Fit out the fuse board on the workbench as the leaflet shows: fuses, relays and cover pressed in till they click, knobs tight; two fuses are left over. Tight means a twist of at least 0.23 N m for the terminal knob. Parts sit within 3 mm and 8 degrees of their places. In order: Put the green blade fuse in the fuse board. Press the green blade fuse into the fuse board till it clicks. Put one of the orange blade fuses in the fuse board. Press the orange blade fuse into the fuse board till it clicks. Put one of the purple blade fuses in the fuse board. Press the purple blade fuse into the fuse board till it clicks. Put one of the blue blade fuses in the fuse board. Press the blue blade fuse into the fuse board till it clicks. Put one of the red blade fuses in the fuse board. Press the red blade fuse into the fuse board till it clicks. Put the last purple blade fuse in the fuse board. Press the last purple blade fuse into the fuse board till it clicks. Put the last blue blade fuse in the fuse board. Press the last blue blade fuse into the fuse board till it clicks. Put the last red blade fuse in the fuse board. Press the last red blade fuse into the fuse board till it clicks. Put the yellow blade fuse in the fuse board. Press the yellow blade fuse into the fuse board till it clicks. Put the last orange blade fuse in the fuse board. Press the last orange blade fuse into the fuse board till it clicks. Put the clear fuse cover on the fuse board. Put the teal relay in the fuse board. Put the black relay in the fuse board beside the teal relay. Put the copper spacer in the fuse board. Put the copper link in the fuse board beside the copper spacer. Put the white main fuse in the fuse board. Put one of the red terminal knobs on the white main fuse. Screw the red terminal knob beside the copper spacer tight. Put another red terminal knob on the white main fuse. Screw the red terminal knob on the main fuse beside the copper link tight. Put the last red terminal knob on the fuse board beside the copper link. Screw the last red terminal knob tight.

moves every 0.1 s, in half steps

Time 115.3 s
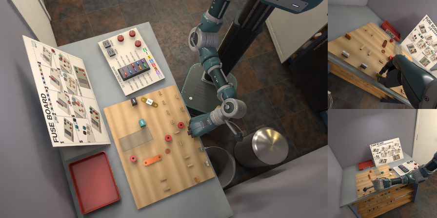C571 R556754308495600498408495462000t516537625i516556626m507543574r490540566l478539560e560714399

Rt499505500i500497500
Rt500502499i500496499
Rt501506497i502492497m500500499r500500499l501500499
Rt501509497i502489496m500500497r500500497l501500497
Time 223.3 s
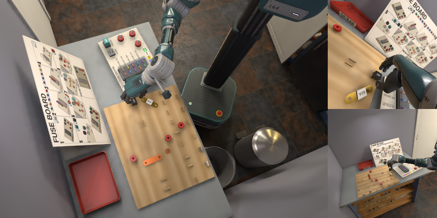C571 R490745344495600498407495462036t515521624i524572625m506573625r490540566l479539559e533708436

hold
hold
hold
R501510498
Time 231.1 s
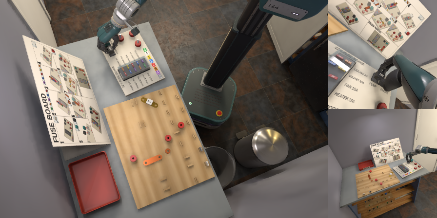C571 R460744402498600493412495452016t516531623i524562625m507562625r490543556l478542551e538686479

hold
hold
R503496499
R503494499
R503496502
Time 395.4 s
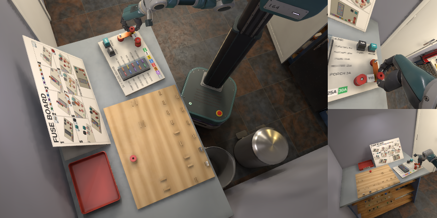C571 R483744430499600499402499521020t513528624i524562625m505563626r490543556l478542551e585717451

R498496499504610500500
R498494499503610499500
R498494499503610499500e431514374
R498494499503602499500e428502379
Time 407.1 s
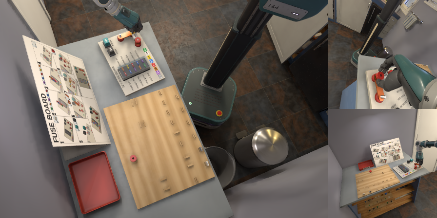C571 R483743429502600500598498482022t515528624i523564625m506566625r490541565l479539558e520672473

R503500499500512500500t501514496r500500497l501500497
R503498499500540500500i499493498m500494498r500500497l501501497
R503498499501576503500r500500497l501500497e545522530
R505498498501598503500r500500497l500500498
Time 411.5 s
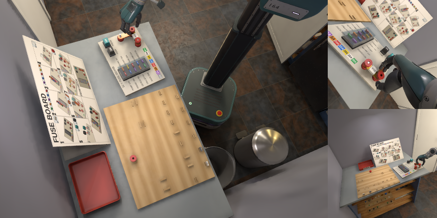C571 R484743430500600500434500425038t515521624i524573626m506573625r490540566l478539559e572690488

R498496499496394500500e415452521
R498496499496394500500e425508479
R497496496496392500500e417520460
R500496496497390498500
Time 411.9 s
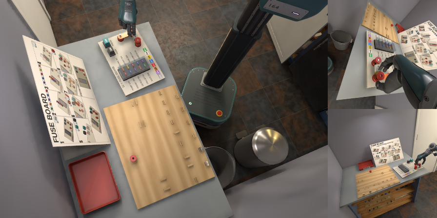C571 R483743430500600498505498400038t515521624i524573626m506573625r490540566l478539559e556686487

R499496497498388499500
R498498499498388499500
R497498498499390497500
R498498499501390498500e396454456
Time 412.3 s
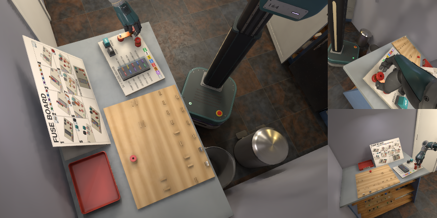C571 R483743429501600499575498434038t515521624i524573626m506573625r490540566l478539559e534680481

R498496499501390498500
R498496499501392498500
R499498497499426497500e447468464
R501498498500470500500
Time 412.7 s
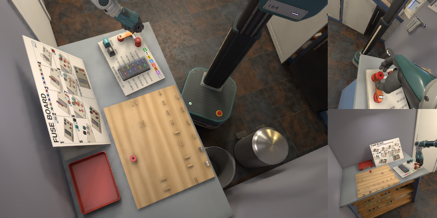C571 R483743429502600500600498492038t515521624i524573626m506573625r490540566l478539559e519672473

R503498502500494500500
hold
hold
R501500498500504500500t500501500i500498500m500498500
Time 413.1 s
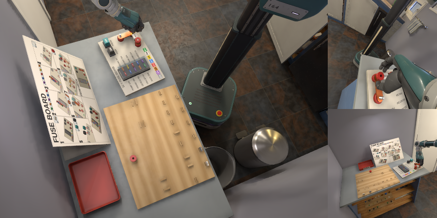C571 R483743429502600500600498492038t515521624i524573626m506573625r490540566l478539559e519671472

R504500497500508500500t500507500i500492500m500493500
R504500500500510500500t500508500i500491500m500492500
R504498500502510501500t500504499i499498499m500498499r500500499
R503498499502510501500t500499500i499498500m500498500r500501500
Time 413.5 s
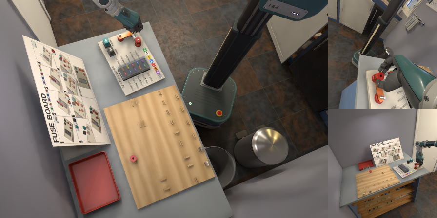C571 R483743429502600500599498485026t515526624i524566625m506567625r490540566l478539559e520672473

R503498499500510500500t500499500
R503498499500510500500t501505499i500496499m500496499r500500499
R503500499500516500500t501511498i500494498m500495498r500500497l501500497
R503500499502548501500t501514497i499493498m500493498
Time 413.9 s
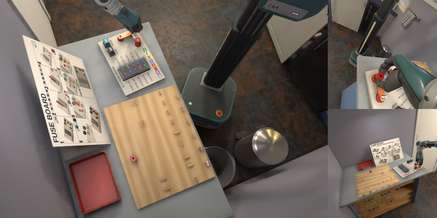C571 R483744429502600500596498474021t515528624i524563625m506565625r490540564l479539558e521673474

R503498499501582503500r500500497
R504498500501600503500r500500497l501500498
R504498500502604501500t502512497l501500498e581532540
R504498497502606501500r500500497l500500498
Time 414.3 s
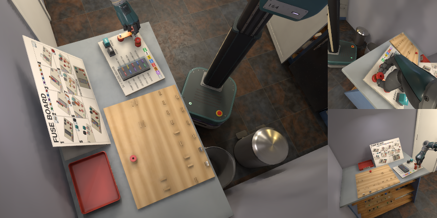C571 R483743430501600499554499416021t514528624i523563625m507565625r490540561l479539555e535679482

R504498497502606501500m499493497l500500498
R504498497501604503500t503512497r500501497l500500498e607552514
R504498497501604503500
R502500497501606503500l500501498
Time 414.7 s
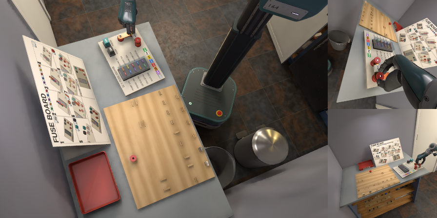C571 R483743430500600499481499402020t514529624i523563625m506565625r490541558l479540553e557688486

R502500497502604501500e591536489
R502500497502600501500r499501499
R502500497502596501500
R502500497503596502500i499493498r500501499l500501499
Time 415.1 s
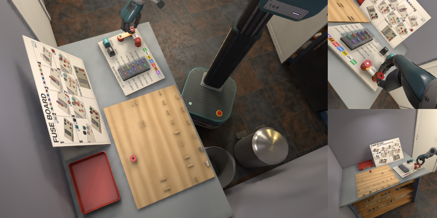C571 R483743430500600498421499439020t515529624i523563625m506565625r490542557l478541551e575697482

R502500497503602502500
R500500496503606502500
R499500497503606502500
R501500498503606499500e503566364
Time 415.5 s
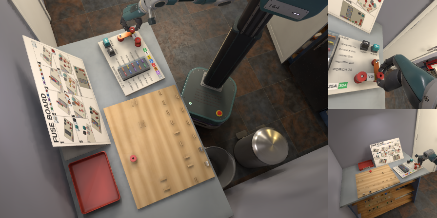C571 R483743430498600499400498510020t515529624i523563625m506565625r490542556l478541551e585713459

R501500498503606499500e476544395
R501500498504606500500e458534403
R503500499504606500500
R501500498504606497500e438520378
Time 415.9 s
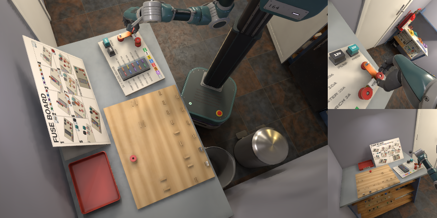C571 R483744430498600500435499576020t516529624i524564625m506564625r490542556l478541551e579721436

R501500498504604497500e431508374
R502500497504576497500
hold
R504500497501508498500
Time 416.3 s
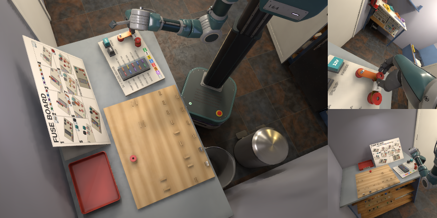C571 R483744430499600502473498596020t515529624i524563625m506565625r490542556l478541551e570722418

hold
Rt501510497i499494498m500494498r499501500
R504500497501500498500t500505499i500497499m500497499r500501500
R504500497501504498500t500499500i499500500m500501500r500499500
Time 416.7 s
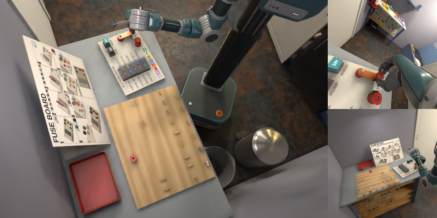C571 R483744430499600502475498597021t515529624i524564625m506565625r490543556l478541551e570722418

R503500499500506500500i500501500r500499500
R503500499500504500500t500498500i500501500m500501500
R503500499500472500500t500498500i500502500m500502500
R503498499498428499500t500496500i500503500m500504500
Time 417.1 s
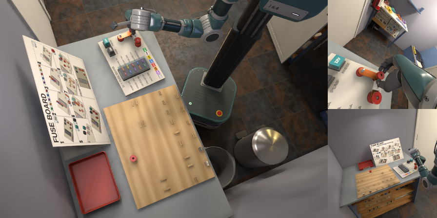C571 R483745430499600502463498593026t515527624i524567625m506568625r490542556l478541551e571722419

R503496502498398499500t500494500i500507500m500506500r500500503l501498502
R503496502500390500500m500506500r500499504l500498505e557484628
R503498502499388502500m501503500r500499507l500499504
R502498501497388501500t500498501i500501500l500500506
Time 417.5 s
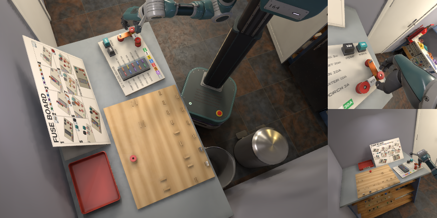C571 R484744430499600501408499539038t515521624i524573625m506574625r490541562l478540555e582719443

R502496501497388501500m500499500r500500504l501500504
R500496500497388501500m500499500l501500503
R502496501497388501500r500500502
R502498501498390499500l500500501
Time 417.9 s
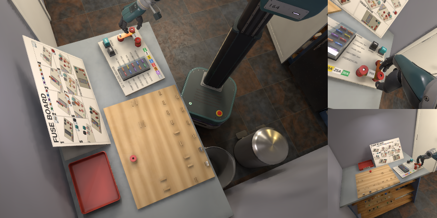C571 R484743430499600500408499461038t515520625i524573625m506573625r490541565l479539559e581704474

R503498499498390499500
R503498499496392500500e410398578
R500496500496394500500e412436535
R497496496496394500500e423496487
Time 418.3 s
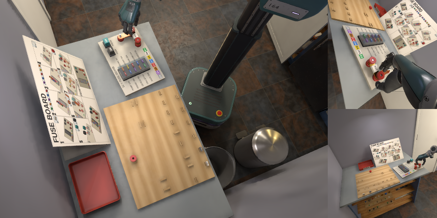C571 R483743430499600500461499408038t515520625i524573625m506573625r490541566l479539559e564684491

R497496496497392498500e420522462
R500496496497390498500
R499496497498388499500
R498498499498388499500
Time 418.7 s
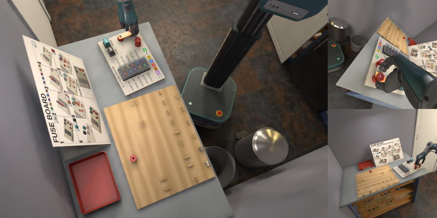C571 R483743430500600498538498408038t515520625i524573625m506573625r490541566l479539559e546684485

R498500499498388499500
R498498499498390499500
R499498497501390498500e402450454
R499498497501390498500
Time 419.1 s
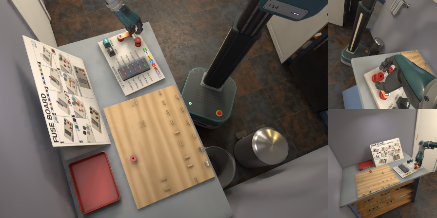C571 R483744429501600499593498463038t515520625i524573625m506573625r490541566l479539559e527676477

R498498499501414498500
R500496500501456498500
hold
hold
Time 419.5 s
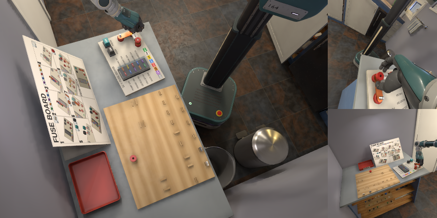C571 R483743429502600500600498492038t515520625i524573625m506573625r490541566l479539559e519671472

R503500499
R501500498500502500500t500507500i500494500m500494500
R502500497500506500500t500512500i500489500m500489500
R502498497500510500500t500505499i500498500m500498500
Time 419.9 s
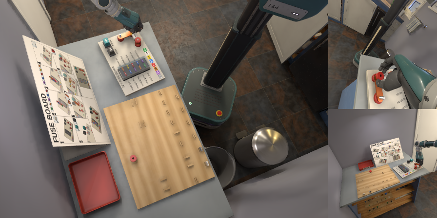C571 R483744429502600500599498490024t515527625i524566626m506566626r490541566l479539559e519672472

R503498499500510500500t501509498i499496499m500497499r500500498l500500498
R504498500499510502500t501513496i499496499m500495498r500500497
R504498500500510500500t501514496i499494499m500494498r500500497l501500497
R504498500500510500500t501514496i499495499m499494498r500500497
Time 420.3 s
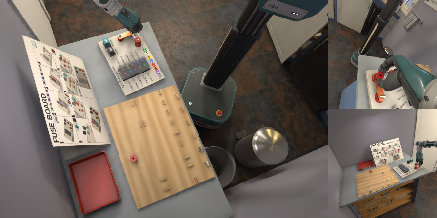C571 R483743429502600500598498482021t515529624i523565625m507566625r490541563l479539557e520673473

R505498498500508500500r500500497l501501498
R505498498502530501500t502514496r500500497l500500498
R505498498502568501500r500500497l500500498e537520523
R505498498502594501500l500500498
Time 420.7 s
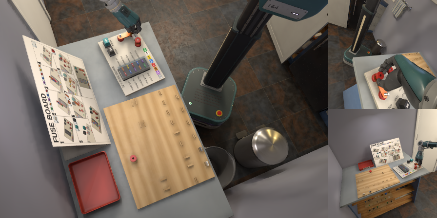C571 R483743429502600500587498451021t515529624i523565625m506565625r490540559l479540554e525675476

R507498499501604503500r500501497l500501498
R505496498501606503500
R506496497500606500500e591530537
R505498496500606500500r499501499l500501498e600544522
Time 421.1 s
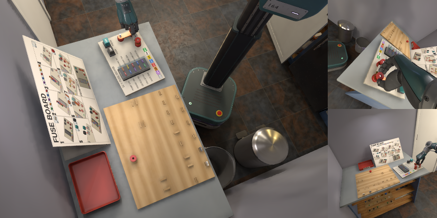C571 R483743430501600499529498404020t514530624i523564625m505565625r490541557l479541552e543682485

R505498496502606501500e609554506
R503500495502608501500t503514496i500495498m501494498r500501499
R503500495501608503500
R503502495501604503500t503506499i500498500m500497499r500501500l500500501e588540485
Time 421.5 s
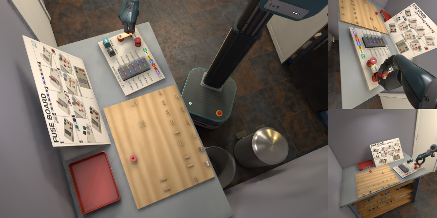C571 R483742430500600499454499411012t514536622i523561624m507565625r490542556l478542551e565690486

R502504497502598501500t501501501i500501501r500500502l501499502
R500506496502596501500t502502500
R500506496502600501500
R500506496502606501500t502503499i500499500m500497499
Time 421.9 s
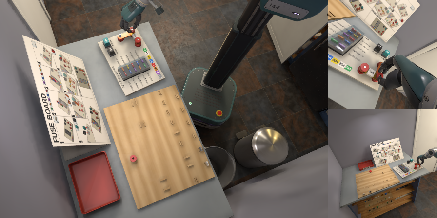C571 R483742430499600499408499462012t514536623i523562625m506564624r490542558l479541553e579702476

R500506496502608501500t502504499
R502506497502608501500t502506498i500498499m500496499
R502508497503608499500t502507498r500500499l500501499e495554378
R501508498503608499500i499498499m500495498e472536399
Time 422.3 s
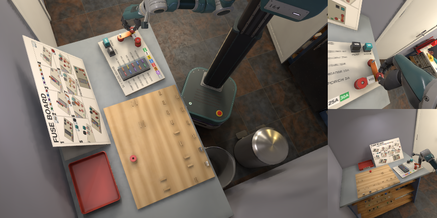C571 R483743430499600500407499537012t514536622i523561624m506564624r490542558l479541552e584717450

R501508498503608499500t502507498r499501498e458530394
R501508498503608499500e450526380
R501508498503608499500l500500499e441516376
R503510499503594499500e445504385
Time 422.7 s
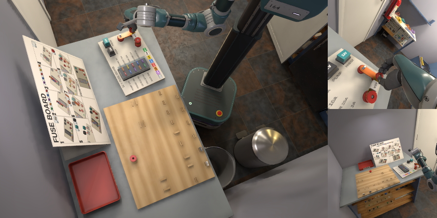C571 R483743430499600501459498591012t514536623i523561624m506564624r489543556l478542551e574722427

R504508497501556498500e467500429
Re488498473
hold
hold
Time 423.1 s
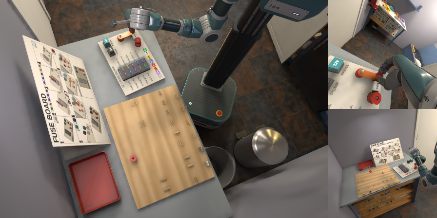C571 R483743430499600502473498596012t514536622i523561624m506565624r489543556l478541551e569722417

R503508499501502498500m500495499
R503508499501506498500t501500500i500502501m500499500r500500502l500499501
R503508499500508500500t501490501i501509501m500505500r501498507l501498506
R503508499500500500500t501484502i501512502m500509501r501498508l501498505
